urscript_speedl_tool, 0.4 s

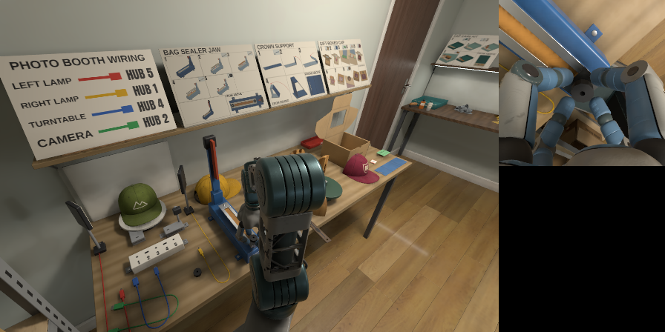R 15 642 508, 0 100 0, 55 0 -83, 36, tips 0 -28 157, 27 0 157, 0 27 157, -27 0 158. Base. Head -52 33. Camera 750, 0 55 84, 100 0 0

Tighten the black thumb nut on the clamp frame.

speedl(in_tool([0.001, 0.001, 0.000, 0.00, -0.01, -2.18]), a=5)
rq_move(195)
set_thumb([0.000, 0.002, 0.000])
set_index([0.000, 0.000, 0.000])
set_middle([0.000, -0.003, 0.000])
set_ring([0.000, 0.000, 0.000])
set_base([0.000, 0.000, 0.000])
set_head([0.00, 0.00])
